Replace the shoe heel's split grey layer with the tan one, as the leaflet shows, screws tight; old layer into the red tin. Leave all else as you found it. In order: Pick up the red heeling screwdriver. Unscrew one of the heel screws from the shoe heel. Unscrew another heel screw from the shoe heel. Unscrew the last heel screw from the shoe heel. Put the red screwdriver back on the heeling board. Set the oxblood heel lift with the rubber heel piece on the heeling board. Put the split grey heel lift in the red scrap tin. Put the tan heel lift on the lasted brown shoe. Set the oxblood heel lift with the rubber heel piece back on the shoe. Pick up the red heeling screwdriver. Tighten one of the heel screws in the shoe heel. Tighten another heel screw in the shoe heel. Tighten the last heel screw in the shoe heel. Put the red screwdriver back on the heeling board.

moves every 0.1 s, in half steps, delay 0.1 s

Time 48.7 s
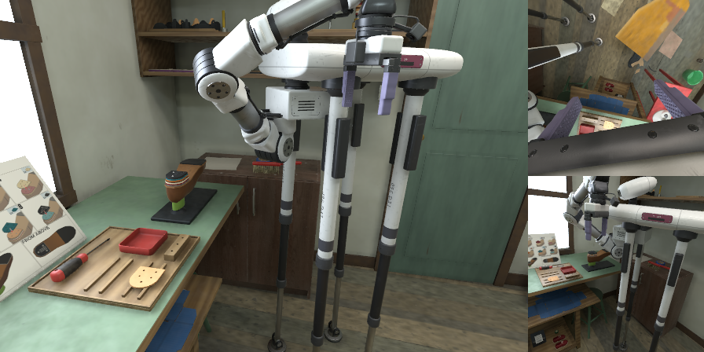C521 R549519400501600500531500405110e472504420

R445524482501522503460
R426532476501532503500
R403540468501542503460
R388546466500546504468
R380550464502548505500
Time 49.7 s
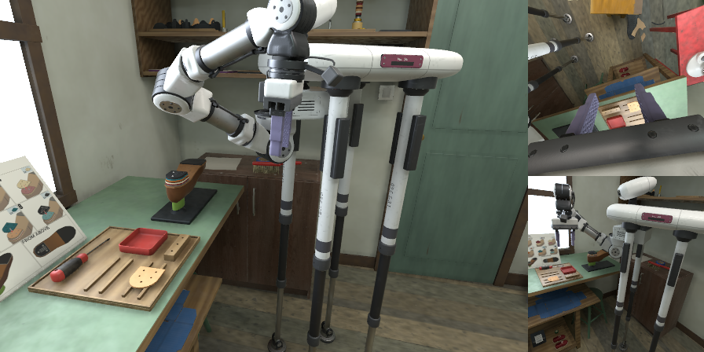C521 R504538386495600503467501406056e442515437

R376548484506548507500
R374548488505546509500
R372546493507544510500e476494559
R372544498508544508500e482488555
R373542500508544508500
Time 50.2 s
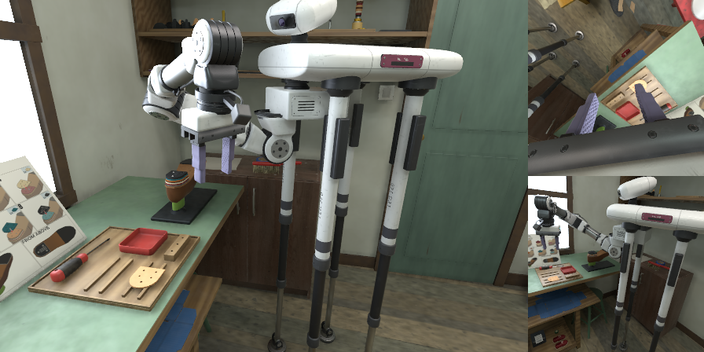C521 R472551382492599510432502427056e433521450

R374546498508544508500
R373548500509542509500
R375548505510542507500
R376548513510540507500
R376548517512538508500
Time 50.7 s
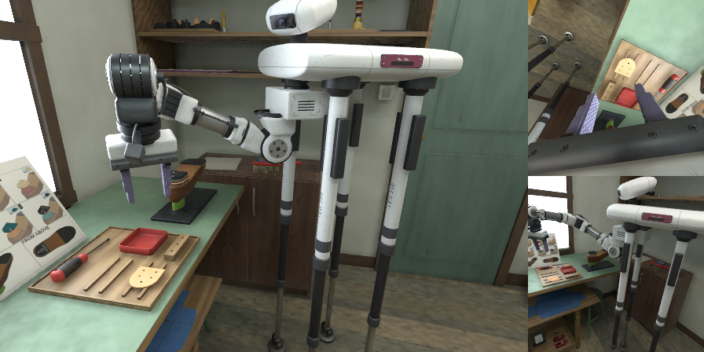C521 R440562383493597522409503458056e429523457

R379550521513534506500e498504499
R380552523514532504500e500506496
R382550528514530504500
R383552531516528503500
R384554534516528503500e501526463
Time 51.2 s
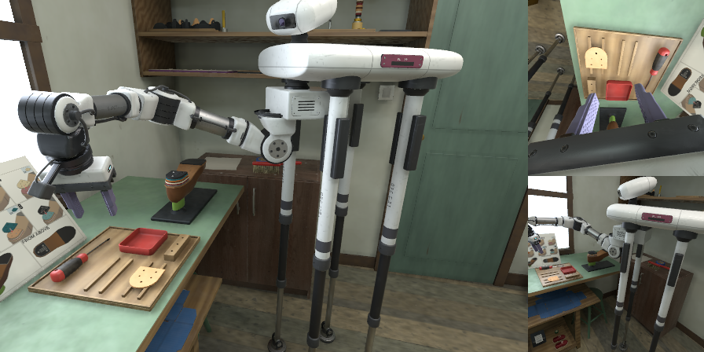C521 R409575389498594534401502488056e427527457

R385554532516528503500e507532450
R392554531514526502500e511542441
R403558527514522502500e518558425
R423568520512516503500e519564428
R449576512507512503500
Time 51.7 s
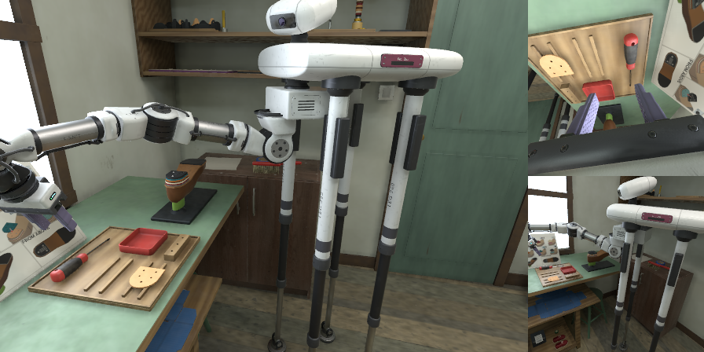C521 R381589397507588546401502512056e429538444

R473570506
R489554500
R497528497
hold
R501502498500500500500
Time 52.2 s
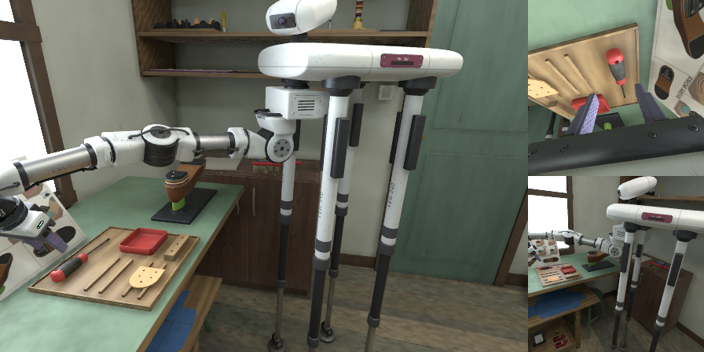C521 R374604399509587549402500518056e431549436

hold
hold
R497514501
R497532503
R494556508500502500500
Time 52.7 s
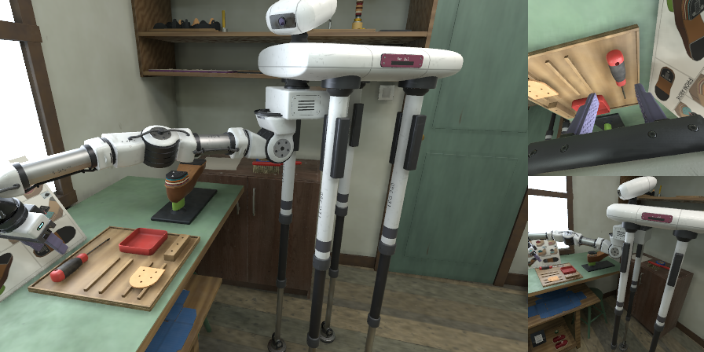C521 R374605399509587549402500518056e431550436

R494572513
R497580523
R501574527
R502554525
R503536517
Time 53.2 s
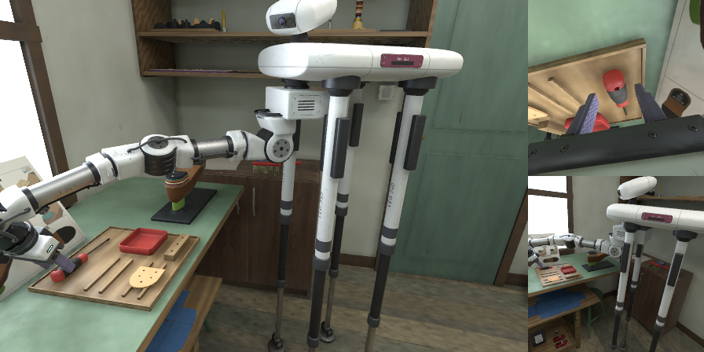C521 R373621403509587549402500519056e428557441

R502518510
hold
hold
R501498498500500500460
R501500498500500500460
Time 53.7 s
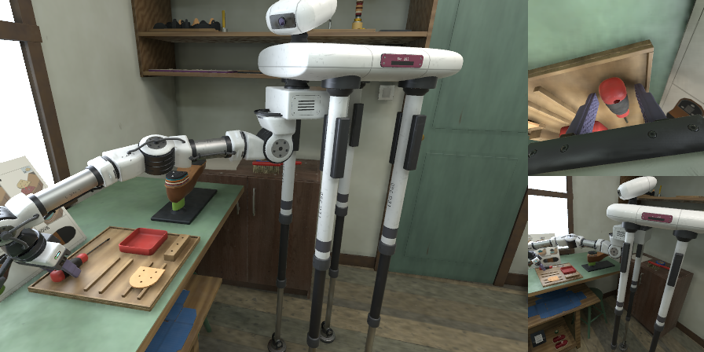C521 R373626406509587549402500519056e426558444

R500500500500500500460
hold
hold
R500500500500500500460
R500500500500500500467
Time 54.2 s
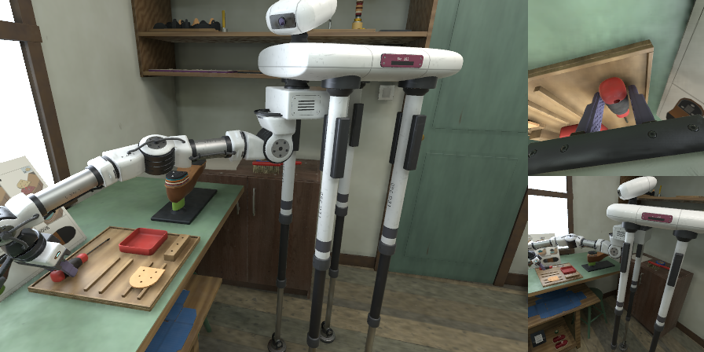C521 R373626406509587549402500519033e426558444

hold
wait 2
R501482503497500501500
R501462507490500502500
R502438516476500505500
R503424528460500506500
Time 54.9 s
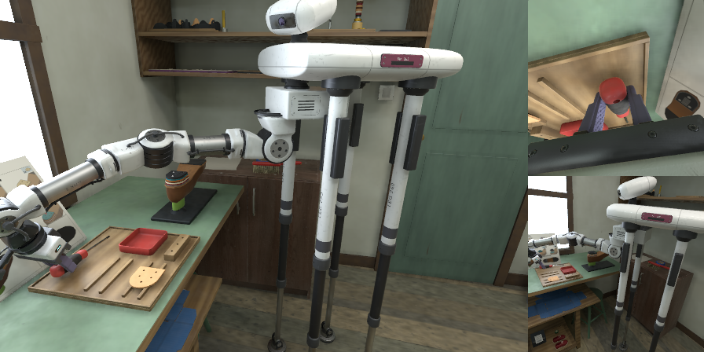C521 R374622406508589545402500519033e424554448

R506412544447500507500
R511406558439502510500
R516410568434502510500
R518418578432500511500
R517430589432498511500
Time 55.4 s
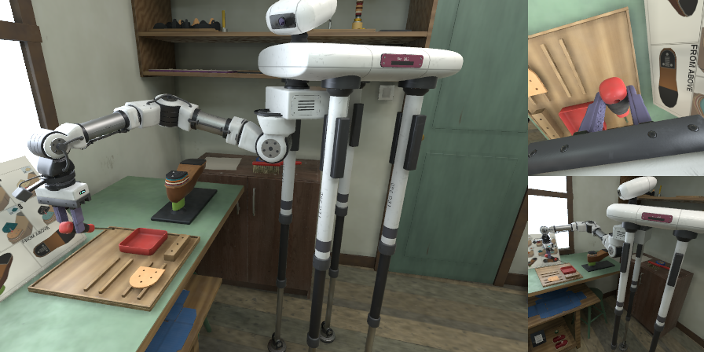C521 R376600419499600498402499519033e421534493

R518442593434500510500
R518460587441500509500
R515478575449500506500
R510492555463500505500
R505500537476500505500
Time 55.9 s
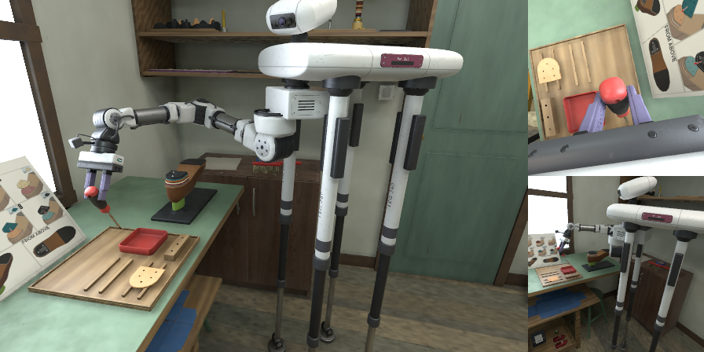C521 R380589440490586450402500519033e439542539

R503504519
R501502507
hold
hold
R500502500498500499506
R500504500
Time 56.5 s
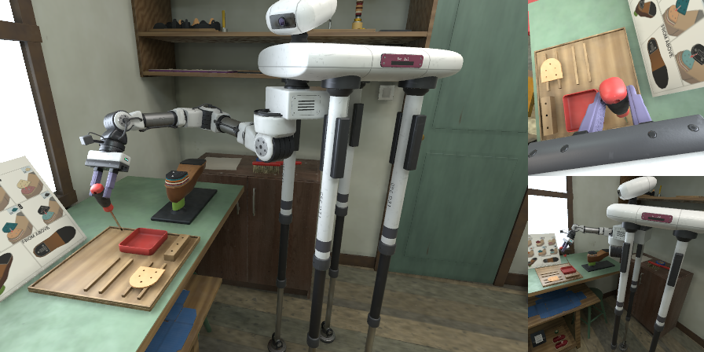C521 R381589444489582444402500519033e445549546

R501506503501500498500
R502506505504500500500
R501506512510500498500
R504506521517500497500
R504506530524500495500
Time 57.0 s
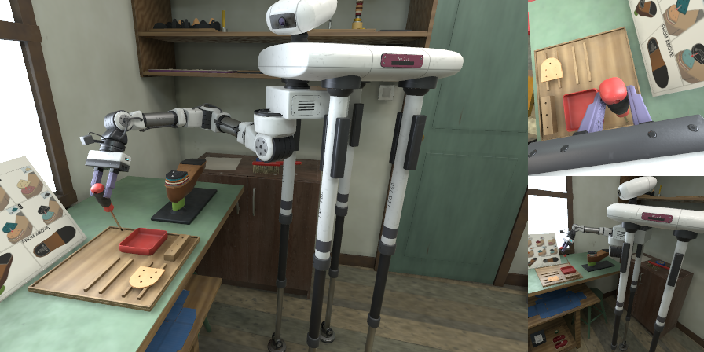C521 R381589444489583445402500519033e445548546

R504508535528500495500
R503512537531500494500
R504512535532500492500
R504512535532502492500
R505510533531502494506
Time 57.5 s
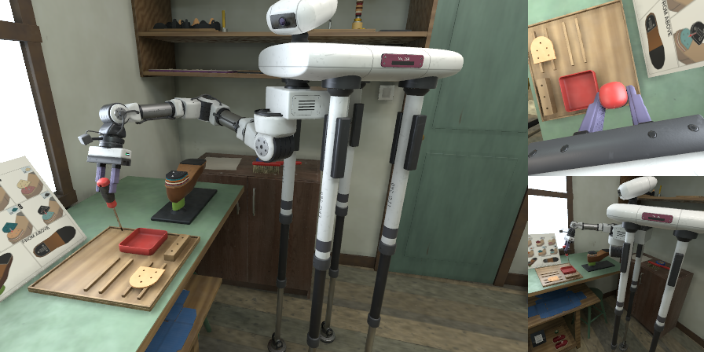C521 R383589451493593463402500518032e444538543

R505508533531500494500
R505510533532500492500
R504508530529500493500
R505508528529500493500
R504508526524500495500
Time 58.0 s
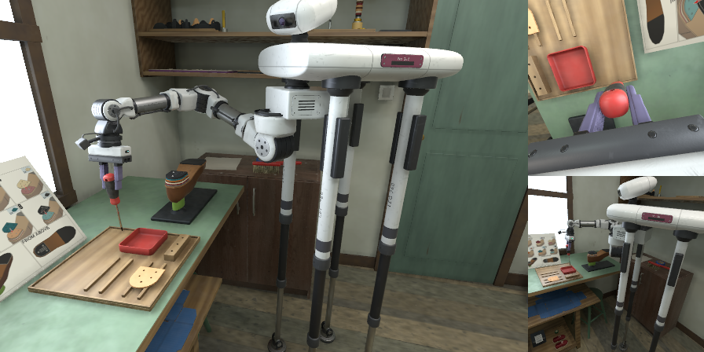C521 R384589458497599486402500518032e442529537

R504508521520500496500
R502508516514502498500
hold
R501506503505500498500
hold
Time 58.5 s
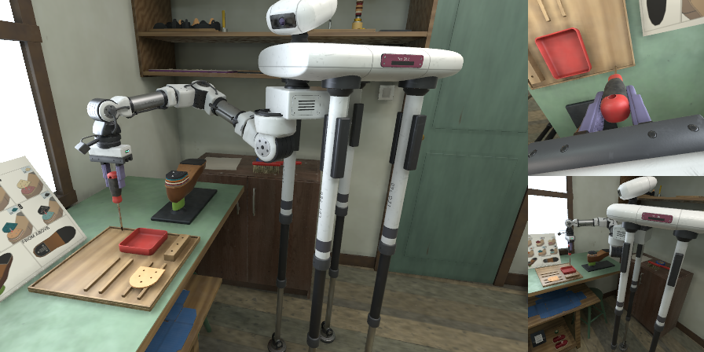C521 R384589462499600499402500519032e441525533

hold
R499486502501500498490e497508501
R500468504e496516505
R501436507e502502505
R503414517502500501500e506498507
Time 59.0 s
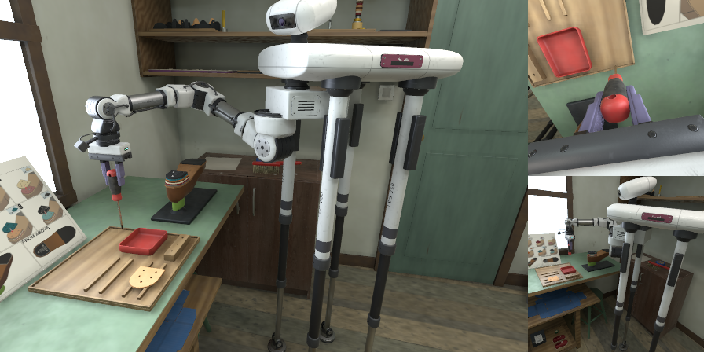C521 R384586462500600500402501519032e441527533

R509394535e518488514
R513392554e530474520
R516394573
R519402581
R518416578
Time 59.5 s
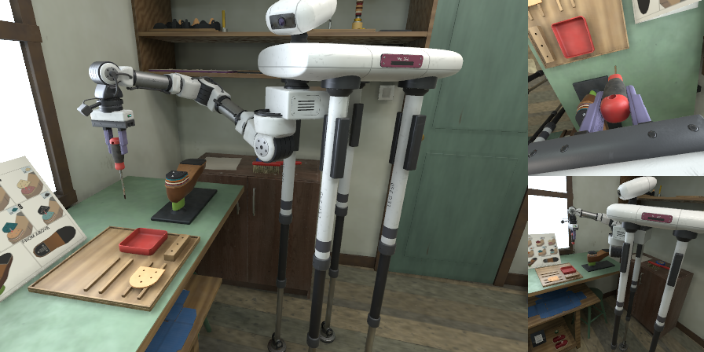C521 R387562473500600500402500518031e447522538

R514430567
R509448548
R508466532
R504484515
hold
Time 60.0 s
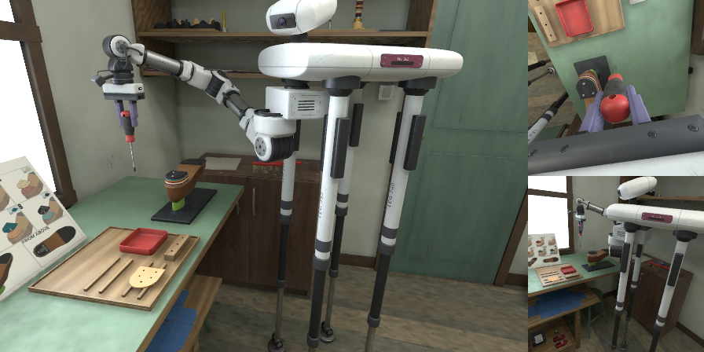C521 R390545487500600500402500518031e455517543

hold
R500500500
hold
R503500499500514500500
R509500500501534498500
R518500499503564499500e511494505
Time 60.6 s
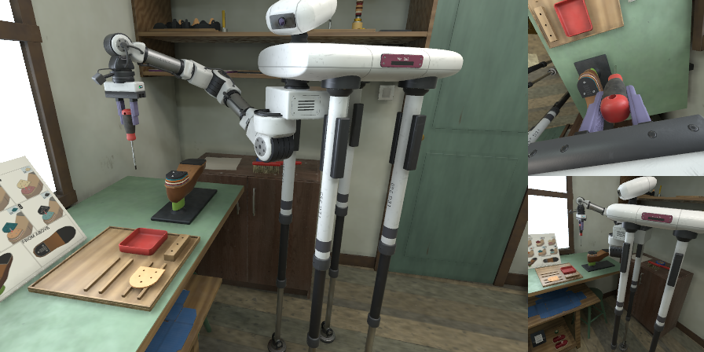C521 R391545488500600500403500524031e456516543

R530498500502594501500e509510515
R539500500500612500500e514516522
R547500503500618500500e524508524
R551500503500618500500e526508525
R556498503502618501500e525516528
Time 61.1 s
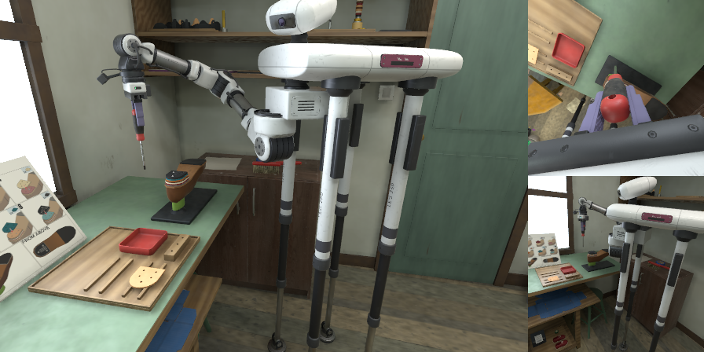C521 R400545488501600500455500589031e460517546

R556500501500616500500e524516526
R555500500500616500500e529508524
R552500501500616500500e530508522
R548502501500618500500e529506519
R541506501500618500500e525506518
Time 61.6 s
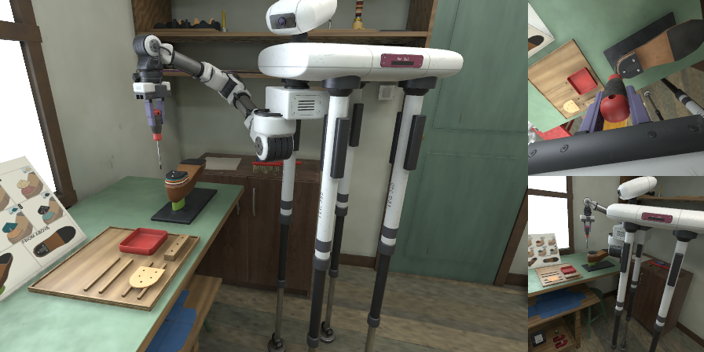C521 R414545489500600499552501585031e467519553

R534508502500620500500e524502515
R526510501500618500500e518504513
R514510502500606500500e510506507
R504510500500586500500e505502502
R500508500500560500500e501504503
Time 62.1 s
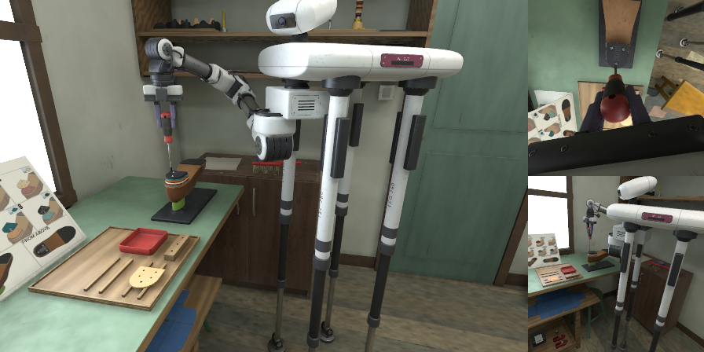C521 R420547489499600499600501505031e472521556

R500506500500538500500e502500501
R500504500500518500500
hold
hold
R500508500500500500500
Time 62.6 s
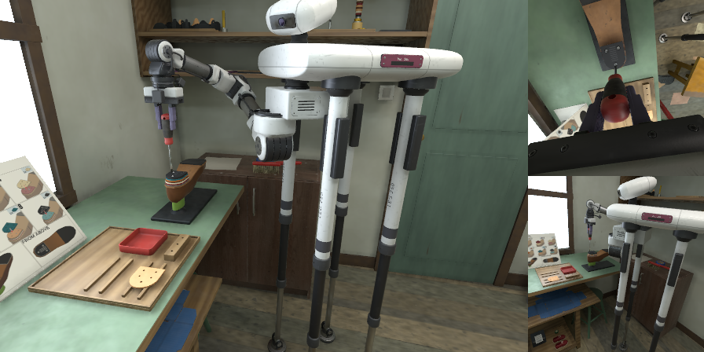C521 R420549489499600499598501481031e473521557

R502516501
R502520501e506502505
R500518500500492500500e507498503
R500512500499452497500e499504502
R502506501499406497500e483524503
